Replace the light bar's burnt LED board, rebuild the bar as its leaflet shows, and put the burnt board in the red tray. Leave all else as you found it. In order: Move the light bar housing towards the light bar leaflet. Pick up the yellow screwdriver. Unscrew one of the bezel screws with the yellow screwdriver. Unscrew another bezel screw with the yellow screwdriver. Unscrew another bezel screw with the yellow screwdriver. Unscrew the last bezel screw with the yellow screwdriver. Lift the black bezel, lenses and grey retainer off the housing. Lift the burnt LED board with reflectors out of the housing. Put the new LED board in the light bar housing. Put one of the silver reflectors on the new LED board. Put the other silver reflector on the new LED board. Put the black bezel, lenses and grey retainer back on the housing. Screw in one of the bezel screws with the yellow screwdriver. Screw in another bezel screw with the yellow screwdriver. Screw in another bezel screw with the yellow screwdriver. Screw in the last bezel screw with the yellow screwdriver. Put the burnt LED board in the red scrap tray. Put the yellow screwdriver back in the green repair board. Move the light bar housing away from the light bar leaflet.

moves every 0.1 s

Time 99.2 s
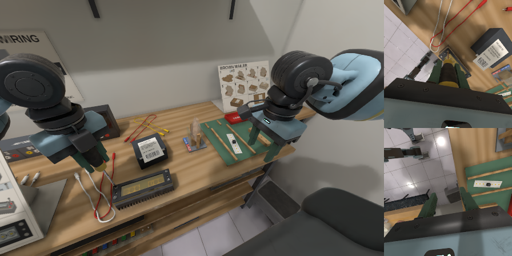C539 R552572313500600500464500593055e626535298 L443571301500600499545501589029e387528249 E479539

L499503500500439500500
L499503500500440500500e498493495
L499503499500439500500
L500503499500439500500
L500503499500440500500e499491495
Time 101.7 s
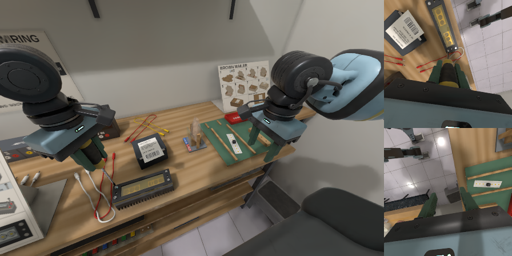C539 R552572313500600500464500593055e626535298 L444568300500600501465500406029e390512245 E479539

L515496506500552500500e508506513
L528497511500550500500e517505521
L539499514500549500500e526504528
L547500517500549501500
L549501519501549500500
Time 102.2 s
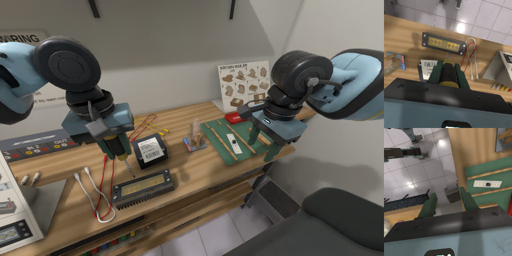C539 R552572313500600500464500593055e627535298 L461566306500600500404500474029e401515257 E479539

L547503518501549500500
L542505516501549500500e536509525
L533506513500549500500e529508518
L521504509500546500500e519509512
L510503504500529500500e509506506
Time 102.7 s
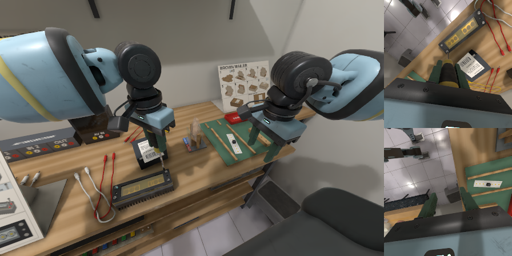C539 R552573313500600500464500593055e626535298 L481569314500600500420500560029e418520269 E479539

L503501501501510500500
L500500500
hold
hold
L499507500
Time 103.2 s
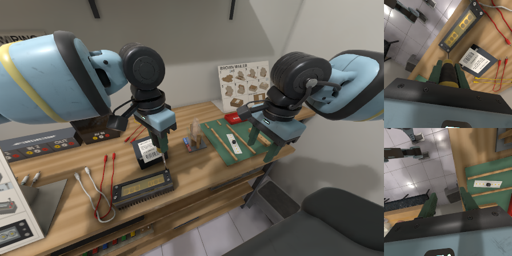C539 R552573313500600500464500593055e627535298 L482569314500600500426500567029e418521269 E479539

L499513500
L499510500
hold
L500504500
hold
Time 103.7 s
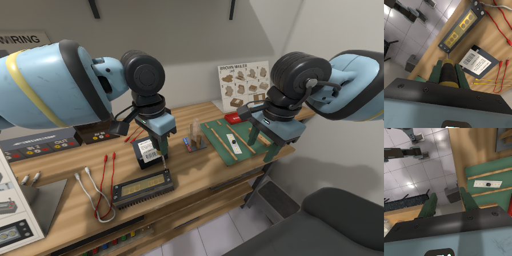C539 R552573313500600500464500593055e626535298 L481572315500600501426500567029e418522270 E479539

L500504500500496500500
L500504500499476500500
L500503500499454500500e500495498
L501503499500443500500
L501503499500440500500e502489497
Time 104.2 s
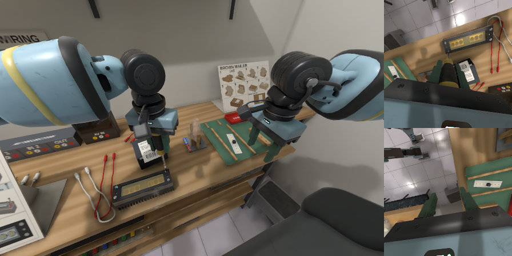C539 R552573313500600500464500593055e627535298 L482572314500600501400500505029e418520269 E479539

L501503499499440500500
L502503499499441500500e503490497
L502502499499441500500
L502502500499441499500e505488497
L502502500499440499500
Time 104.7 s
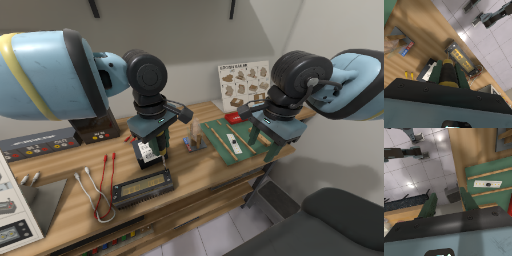C539 R552572313500600500464500593055e627535298 L482572314499600501451500413029e420513267 E479539

L502502500499445499500e506488497
L502502499499465499500
hold
hold
L502502499499500499500
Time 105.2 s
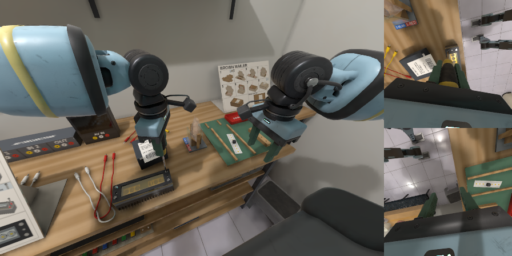C539 R552572313500600500464500593055e627535298 L482572314499600501491501400029e422510266 E479539

hold
L501502499499501499500
L500501500499505499500
L499499501499510499500
L499496501499518499500
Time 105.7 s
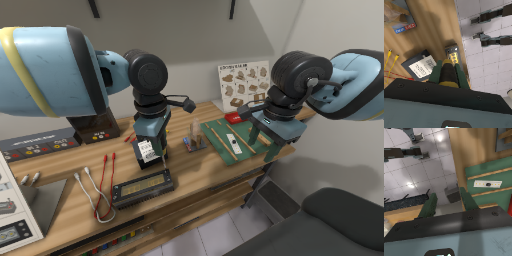C539 R552572313500600500464500593055e627535298 L482572314500600500481500402029e422510266 E479539

L499493500500525500500
L499494499501539500500e497504501
L499497499500552500500e496508502
L499500500500558500500
L499501501500559500500e497512504
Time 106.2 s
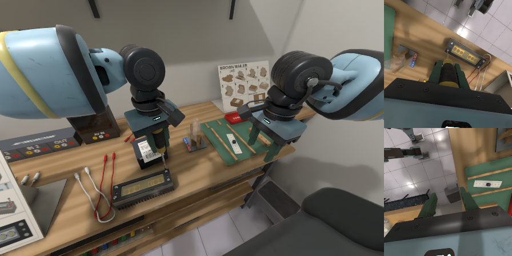C539 R552572313500600500464500593055e627535298 L481570314500600500413500451029e419515268 E479539

L498501500500559500500
L499500500501559500500
L499500500500559500500e498511503
L499500501500559501500
L500500501501560500500e499508502
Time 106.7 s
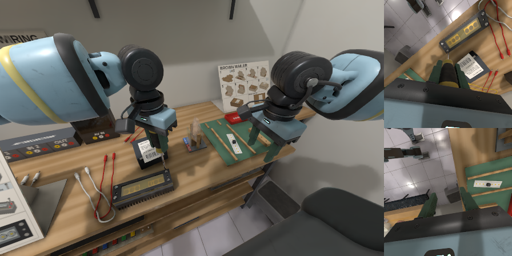C539 R552572313500600500464500593055e627535298 L481570315500600500418500557029e418521269 E479539

L500500501500560500500
L500500501500559500500e500507502
L500501501500559500500
L500500501501559500500
L500501501501559500500e501508503
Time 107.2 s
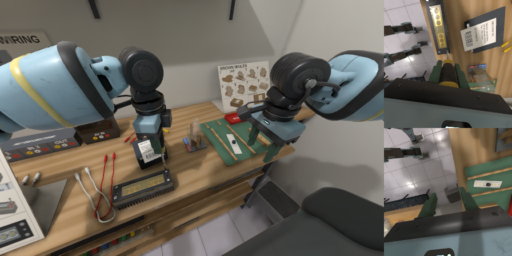C539 R552573313500600500464500593055e627535298 L481571315501600500514500599029e418526271 E479539

L501500501501560500500
L501500501500560500500e502505502
L501499500500559500500
L501500500501559500500
L502500500501560500500e502505502
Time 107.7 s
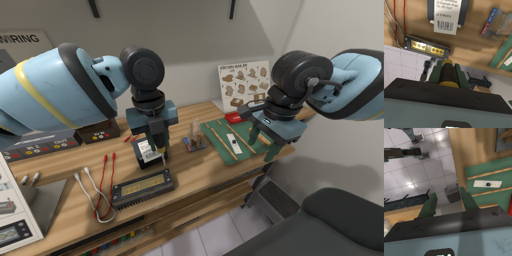C539 R552572313500600500464500593055e627535298 L481570316500600500595500531029e419529272 E479539

L501500500500557500500
L501501499500544500500
L501503499500529500500e501502501
L500504500500515500500
L500505500
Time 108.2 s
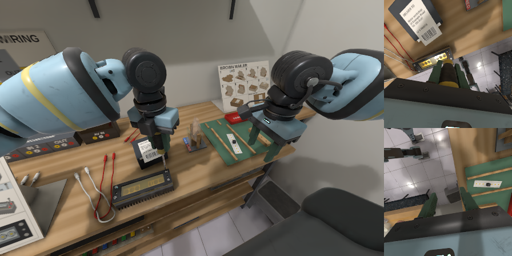C539 R552572313500600500464500593055e626535298 L482571315500600499596500472029e419531272 E479539

L500504500500501500500
hold
hold
L500502501500480500500
L499502501500459500500
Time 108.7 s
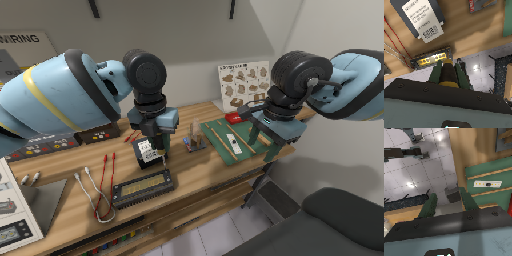C539 R552572313500600500464500593055e627535298 L482572315500600499600500491029e419532272 E479539

L499502501500447500500e499495499
L499502501500442500500
L499502500500440500500
L499502500501440500500e497495498
L499502500500440500500
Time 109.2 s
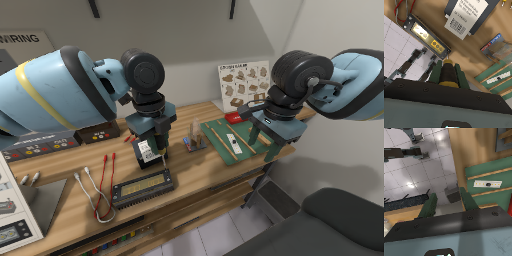C539 R552572313500600500464500593055e627535298 L481571315500600499556500583029e418529272 E479539

L499502500500440500500e497492497
L499502500500439500500
L499502500500439500500
L500502500500440501500e501491498
L500502500500440501500
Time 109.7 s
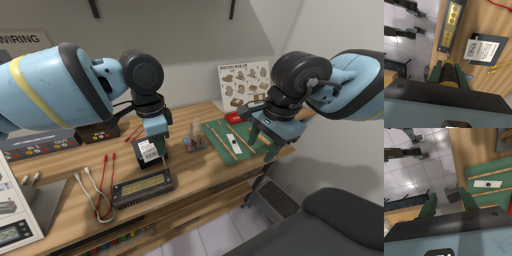C539 R552573313500600500464500593055e626535298 L481572315500600500450501587029e418525271 E479539

L500502500500439501500
L500502500500440500500e499492497
L500502500500440500500
L500502500500440501500e502491498
L501502500500440501500
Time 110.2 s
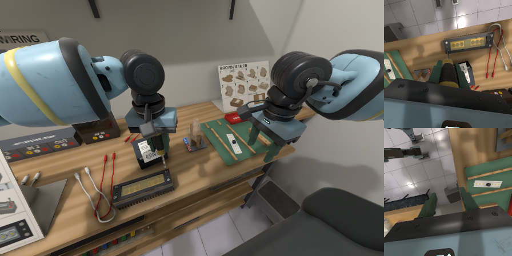C539 R552573313500600500464500593055e627535298 L481572314500600500400500492029e418521269 E479539

L501502500500441501500e504487497
L501502501500440500500
L500502501500440500500
L501501501500441500500e503488496
L501501501500443500500
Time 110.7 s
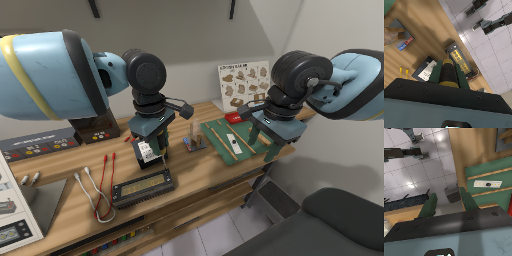C539 R552572313500600500464500593055e627535298 L482572315500600500463500407029e420514268 E479539

L501501501500460500500
L500501501500482500500
L500497500500507500500
L500493500501528500500e497501499
L499493499501545500500e497504501
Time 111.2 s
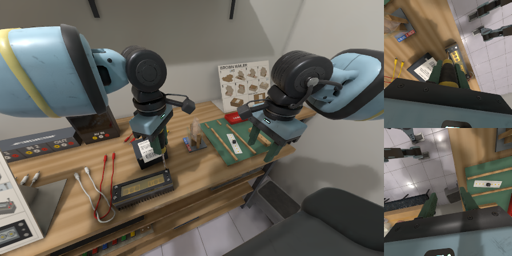C539 R552572313500600500464500593055e627535298 L482570315500600501460501408029e420513267 E479539

L499497499500555500500e496509502
L499500500500558500500
L499500500500559500500e496512503
L499499500500559500500
L499500500500559501500e498509502
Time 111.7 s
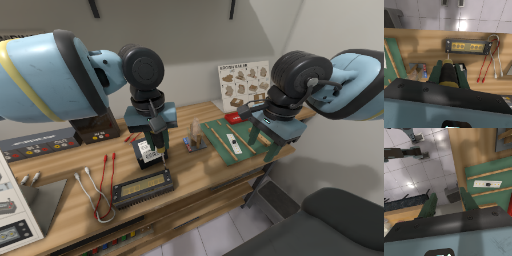C539 R552572313500600500464500593055e627535298 L481570314500600500400500493029e418519269 E479539

L499501500500559501500
L499500501500559500500e499510503
L499500501500560500500
L499500501501560500500e499508502
L500501501500559500500
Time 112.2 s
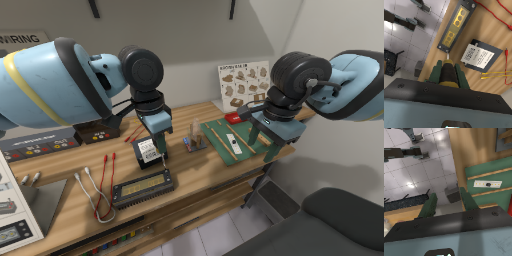C539 R552573313500600500464500593055e627535298 L481570315500600500441500581029e418524270 E479539

L500500501500559500500e501506502
L501500501500560500500
L501500501501560500500e501506502
L500500501501559500500
L500500500500559500500e500506501
